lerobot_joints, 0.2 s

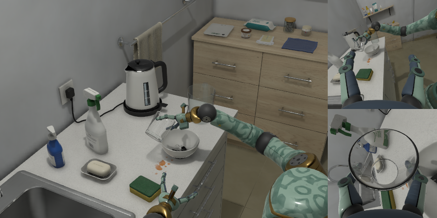R joints 60 52 -30 97 -126 56 -13, 568 -254 152, 89 22 -39, -22 -53 -82, 69, tips 0 -38 97, 0 42 97. L joints 44 34 -2 122 -67 73 -134, 346 76 219, 7 -99 -7, -93 -4 -36, 83, tips 0 50 96, 0 -49 97. Torso joints 329. Camera 3 798 967, 40 -75 -53, -89 -46 -2
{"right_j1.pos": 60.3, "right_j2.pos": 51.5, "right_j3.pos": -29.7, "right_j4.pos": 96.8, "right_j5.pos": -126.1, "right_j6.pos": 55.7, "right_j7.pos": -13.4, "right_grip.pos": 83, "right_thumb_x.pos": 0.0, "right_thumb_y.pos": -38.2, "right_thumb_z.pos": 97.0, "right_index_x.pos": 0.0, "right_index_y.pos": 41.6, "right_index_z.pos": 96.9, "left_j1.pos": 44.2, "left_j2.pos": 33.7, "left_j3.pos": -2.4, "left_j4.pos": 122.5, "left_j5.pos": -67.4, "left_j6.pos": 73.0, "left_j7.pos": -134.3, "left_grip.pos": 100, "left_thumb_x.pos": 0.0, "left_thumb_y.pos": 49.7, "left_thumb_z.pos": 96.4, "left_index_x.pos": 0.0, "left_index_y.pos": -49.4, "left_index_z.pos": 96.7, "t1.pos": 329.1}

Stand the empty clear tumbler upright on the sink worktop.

{"right_j1.pos": 67.4, "right_j2.pos": 49.5, "right_j3.pos": -33.9, "right_j4.pos": 89.7, "right_j5.pos": -124.8, "right_j6.pos": 59.0, "right_j7.pos": -24.3, "right_grip.pos": 65, "right_thumb_x.pos": 0.0, "right_thumb_y.pos": -5.0, "right_thumb_z.pos": 92.0, "right_index_x.pos": 0.0, "right_index_y.pos": -10.3, "right_index_z.pos": 82.8, "left_j1.pos": 44.2, "left_j2.pos": 33.7, "left_j3.pos": -2.3, "left_j4.pos": 122.5, "left_j5.pos": -67.4, "left_j6.pos": 73.0, "left_j7.pos": -134.3, "left_grip.pos": 100, "left_thumb_x.pos": 0.0, "left_thumb_y.pos": 49.7, "left_thumb_z.pos": 96.4, "left_index_x.pos": 0.0, "left_index_y.pos": -49.4, "left_index_z.pos": 96.7, "t1.pos": 329.1}
